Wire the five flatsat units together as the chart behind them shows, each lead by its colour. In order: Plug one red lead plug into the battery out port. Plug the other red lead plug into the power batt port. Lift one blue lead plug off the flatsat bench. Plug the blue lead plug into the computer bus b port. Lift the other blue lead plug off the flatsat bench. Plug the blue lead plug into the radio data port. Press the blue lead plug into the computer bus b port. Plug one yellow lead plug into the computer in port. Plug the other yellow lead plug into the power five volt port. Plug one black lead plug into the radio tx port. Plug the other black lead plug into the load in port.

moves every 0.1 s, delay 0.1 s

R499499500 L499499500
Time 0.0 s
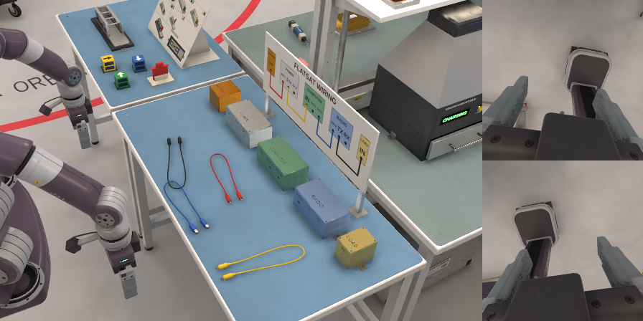C542 R437762439499600500544500410094e380667442 L380778581500600500545500410094e346673545

B503500500
B509501500
R501500500 L501500500 B519502500
B529503500
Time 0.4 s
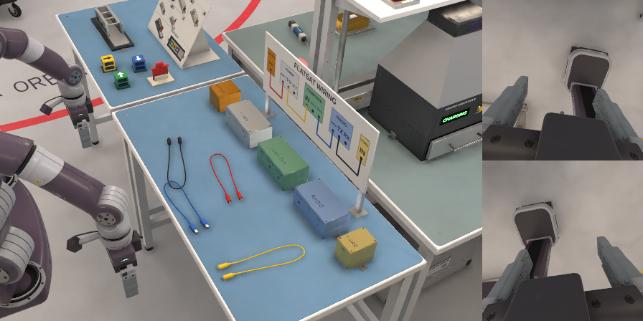C542 R438762440499600500544500410094e381667443 L382777582500600500545500410094e348673545

B538504500
B546505501
B552506501
B558506500
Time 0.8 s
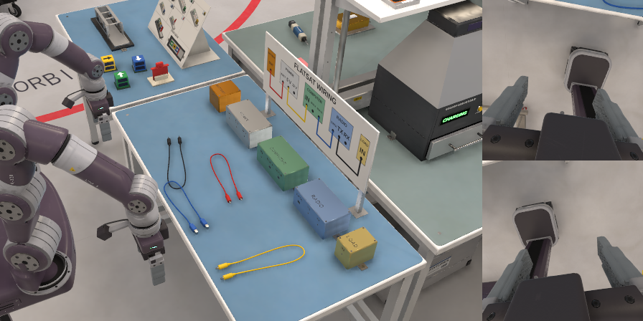C542 R454762450499600500544500410094e395667451 L397778591500600500545500411094e361673554

B563506500
B566507501
B567507501
B568507500
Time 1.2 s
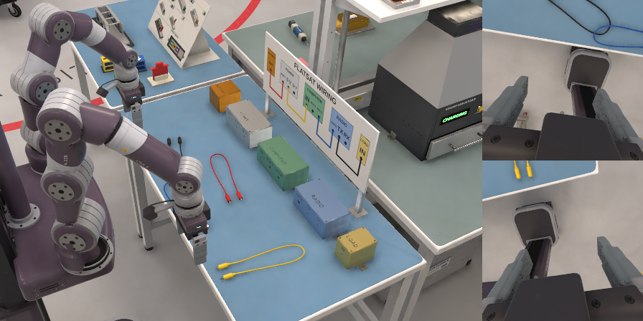C542 R477762464499600500544500410094e417667465 L420778606500600500545500411094e383673568

B566507500
B564506501
B560506501
B555506500
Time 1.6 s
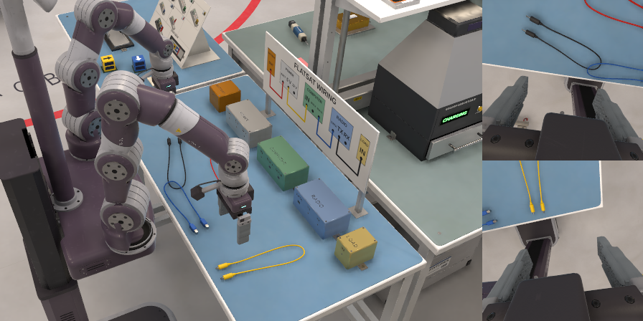C542 R501762480499600500545500411094e441667481 L444778621499600500545500411094e407673583

B549505500
B541504500
B531503500
B523503500
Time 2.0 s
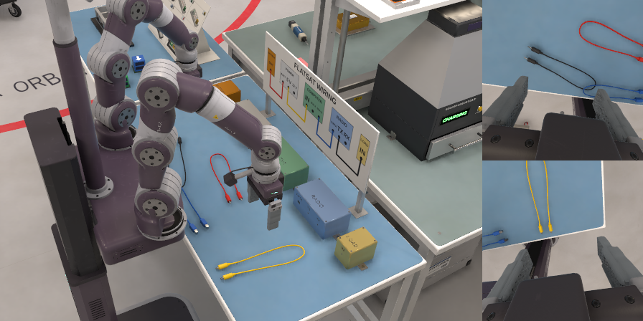C542 R518763491499600500545500411094e459667492 L461778632499600499545500411094e425672594

B513502501
hold
hold
hold
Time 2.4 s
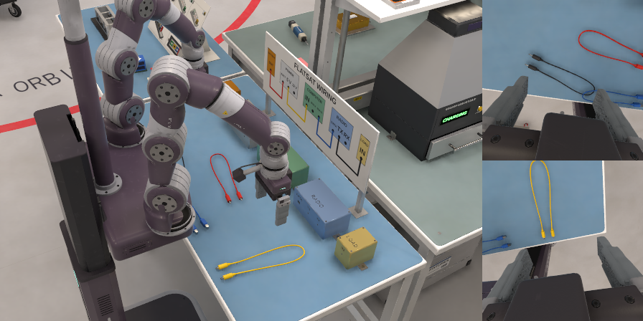C542 R522762493499600500545500411094e464667496 L464778635499600500545500411094e430672598

hold
hold
hold
hold
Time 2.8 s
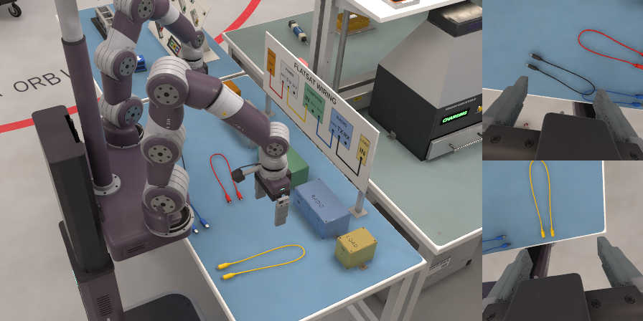C542 R522762493499600500545500411094e465667496 L464778634500600500545500411094e430673598

hold
L502504493500505500500
L507510484500512500492
L514519473500522500500
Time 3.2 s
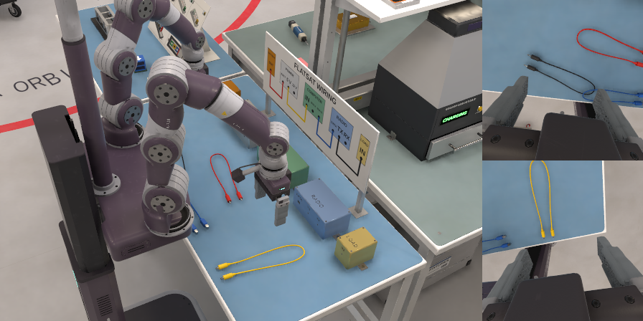C542 R522762493499600500545500411094e465667496 L465779633499600500540500408091e431673598

L519525463500530500493
L522530456500535499500
L523531454500536499494
L524532452500537499500
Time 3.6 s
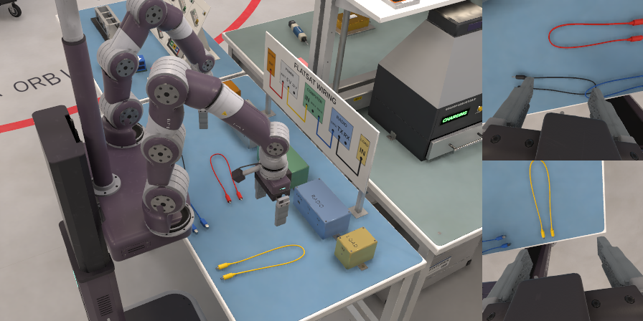C542 R522762493499600500545500411094e465667496 L473791617499600501497501400073e438675596

L524533452499538499493
L523533452499538499500
L524532452499538499494
L523532453499537499500
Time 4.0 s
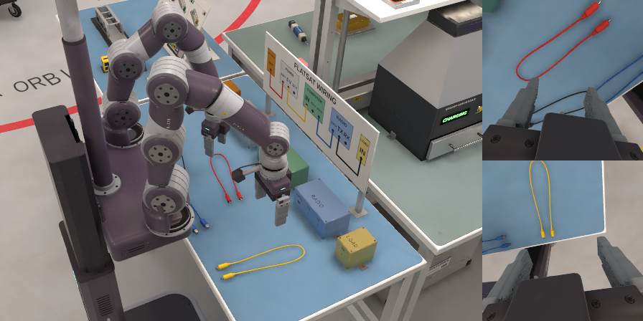C542 R522762493499600500545500411094e464667496 L483805597499600502445501417060e454683591

L522533454498536499496
L518533461498532499500
L515531470499526499500
L508525483499517499500
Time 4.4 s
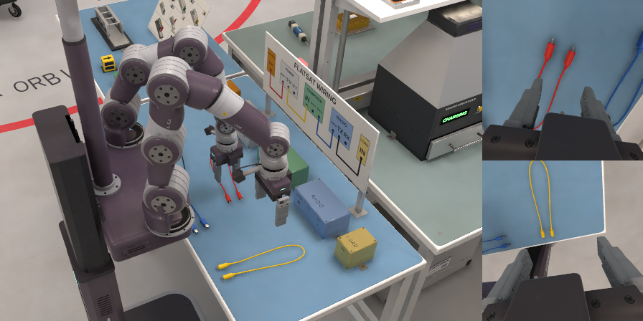C542 R522763493499600500545500411094e464667496 L492819579499600501412499453056e468695581

L503517493499509498500
L500508499
L499502500499501499500
hold
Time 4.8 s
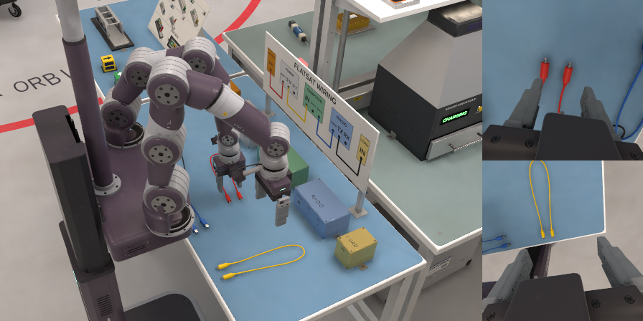C542 R522762493499600500545500411094e465667496 L494826576500600501407500464056e473701578

hold
L498507499500500500476
L496516499
L495521499
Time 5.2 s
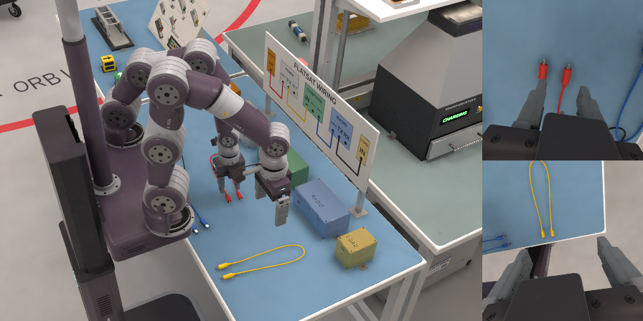C542 R522762493499600500545500411094e465667496 L493828576500600500406500465032e474702578

L496522499
L498519499
L498515499
L499508500
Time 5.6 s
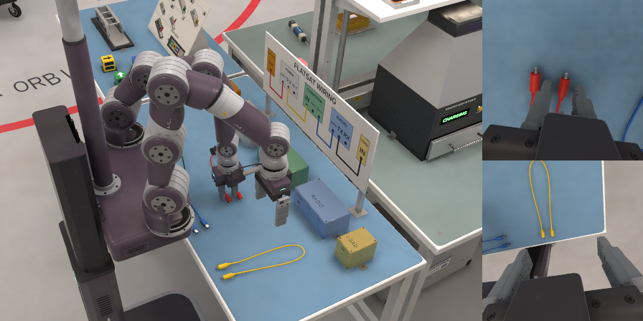C542 R522762493499600500545500411094e465667496 L492837575500600500406500465032e478710577

L499503500
hold
hold
L499499500500500500468
hold
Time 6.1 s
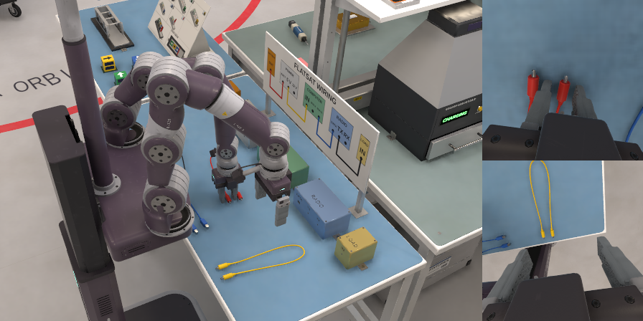C542 R522762493499600500545500411094e465667496 L492838575500600500406500465032e479712577

hold
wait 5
L498499501
hold
hold
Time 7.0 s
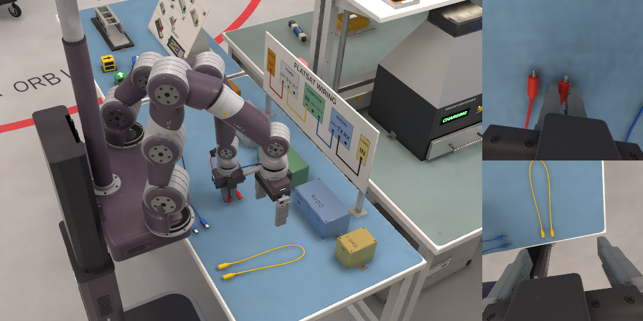C542 R522763493499600500545500411094e465667496 L492838575500600500406500465012e479712577

hold
L499494500
L498487500500499499500
L498476502500495500500
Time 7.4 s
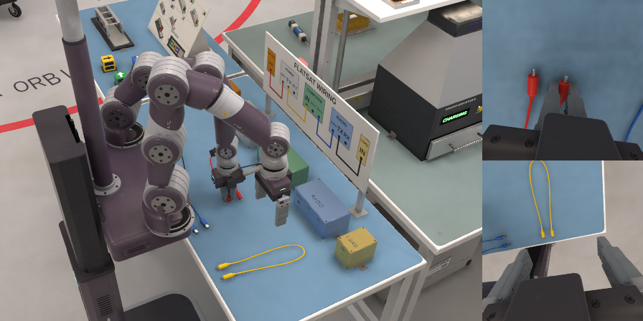C542 R522763493499600500545500411094e465667496 L492837575500600500406500465012e479712577

L497468506500490500500
L494467519500483500500
L491471534500477500500
L487478549500473501500
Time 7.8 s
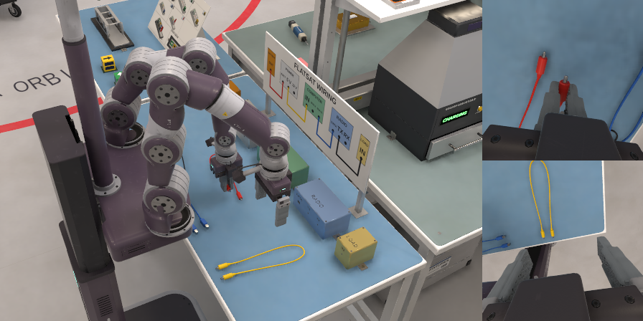C542 R522763493499600500545500411094e465667496 L491826579501600500413501451012e473701580

L485486559500472501500
L484492564500471501500
L484495565501471501500
L483498565501472501500
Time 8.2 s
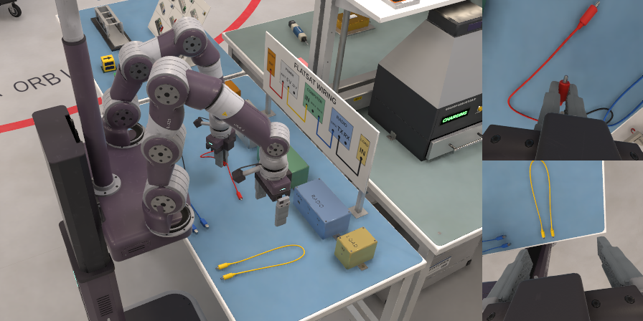C542 R522762493499600500545500411094e465667496 L486819601501600499439499421012e465695597

L483499565502472500500
L483499565502471500500
L482499564501471501500
L483499564501471501500
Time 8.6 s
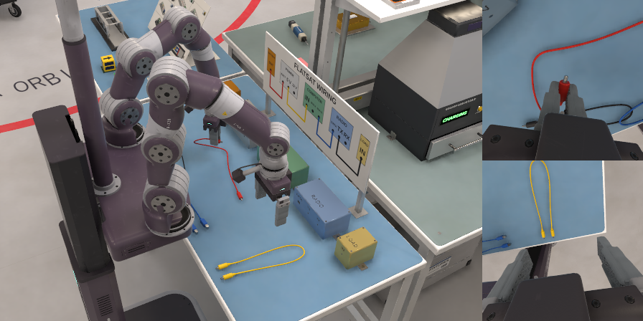C542 R522762493499600500545500411094e465667496 L480818629501600499477499403012e458696614

L483500564501471501500
L483500563501472500500
L484500562501472500500
L489504554501476501500
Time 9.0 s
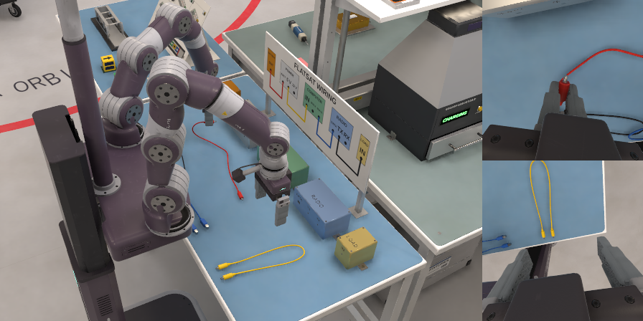C542 R522762493499600500545500411094e465667496 L474819655501600499518499402012e451701629

L494509543501481501500
L499510529502488500500
L502509516502493500500
L502505506
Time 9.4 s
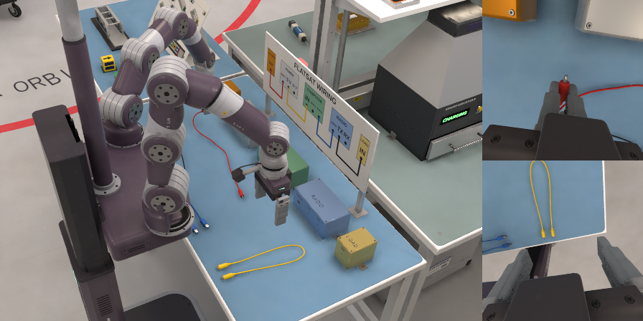C542 R522762494499600500545500411094e465667496 L471822674500600499545499411012e449709638

hold
hold
hold
hold
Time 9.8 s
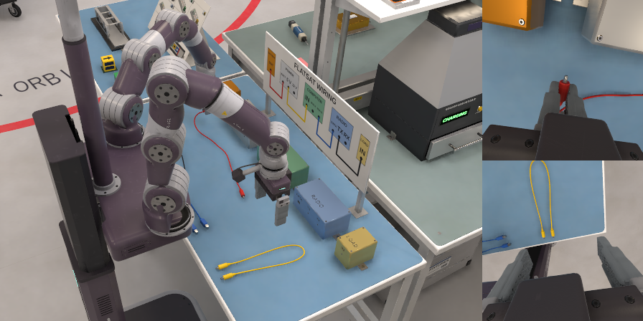C542 R522762493499600500545500411094e464667496 L472823676500600500547500412012e449711639

hold
hold
L500499498
hold
hold
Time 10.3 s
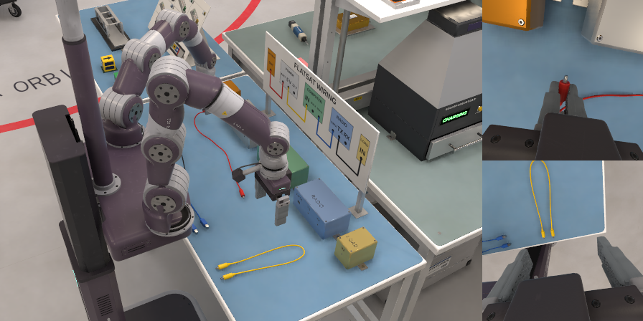C542 R522762493499600500545500411094e464667496 L472823676500600500547500412012e449711639

hold
hold
L499499501
L497500506
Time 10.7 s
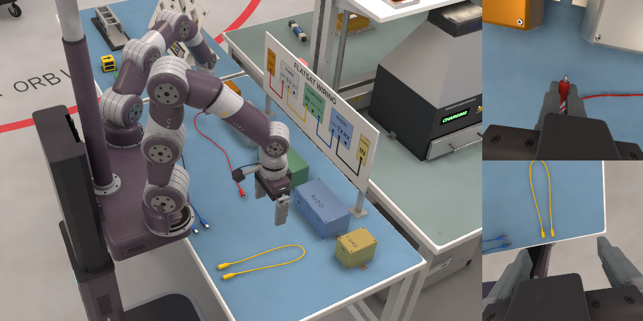C542 R522762493499600500545500411094e464667496 L472823676500600500547500412012e449711639

L495503513
L492506523
L490508531
L488509535
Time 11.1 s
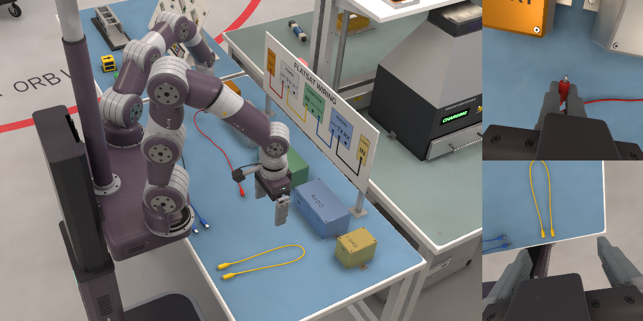C542 R522762493499600500545500411094e465667496 L471825681500600500547500412012e448715642

L489509535
L494506530
L500503522
L504501513
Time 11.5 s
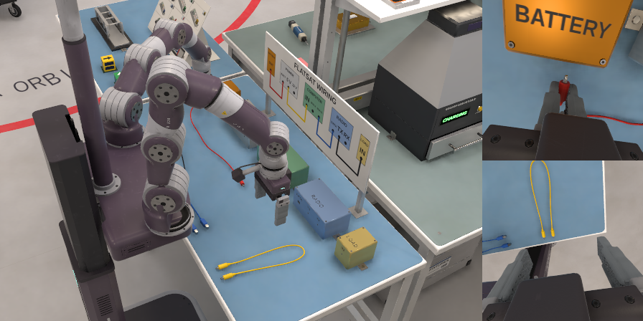C542 R522762493499600500545500411094e464667496 L467829696500600499547499412012e445725649

L506500506
L504499501
hold
hold
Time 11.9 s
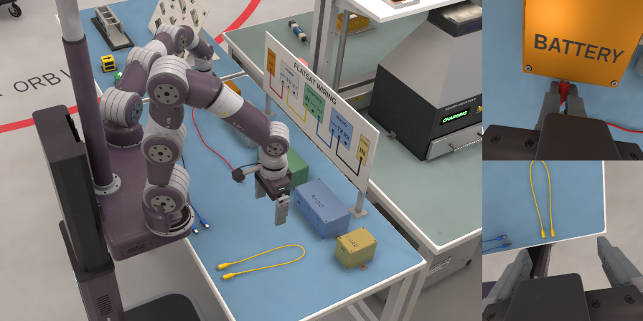C542 R522762493499600500545500411094e464667496 L469830700500600500547500412012e446729651

hold
L501499499
L503499500
L504499501
L505498502
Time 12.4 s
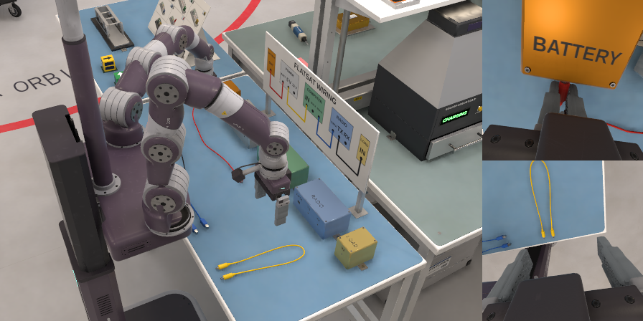C542 R522762493499600500545500411094e464667496 L470830700500600500547500412012e446730651

L505498502
L504499502
L505499502
L507499503
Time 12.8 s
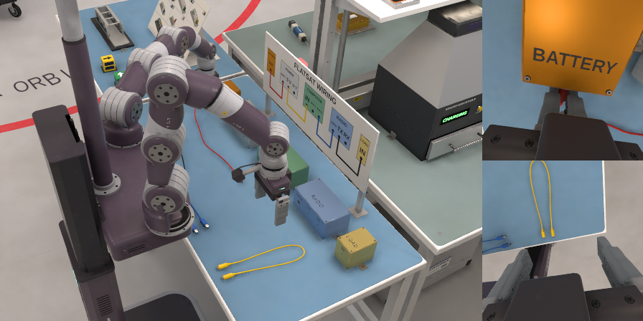C542 R522762493499600500545500411094e464667496 L471830701500600500547500412012e447732651

L509499504
L511499505
L513499507
L515499508
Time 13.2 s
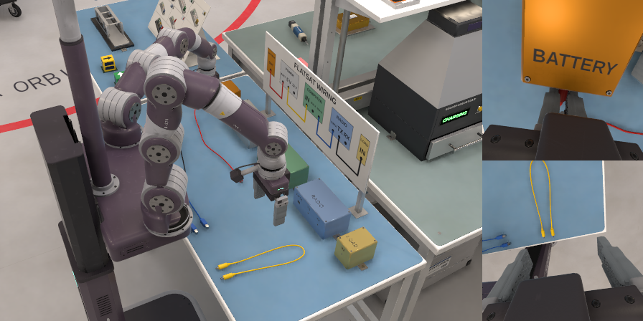C542 R521762493499600500545500411094e465667496 L471830701498600499548500412012e448734651

L502501501500500500500 B500500500
hold
hold
hold
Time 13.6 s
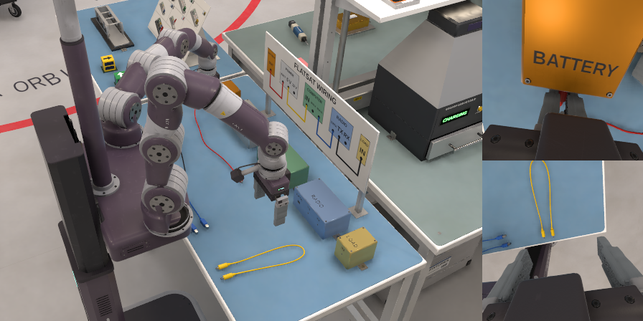C542 R522762493499600500545500411094e465667496 L472830701498600498548499412013e448734651

hold
hold
L501497500
L503497501
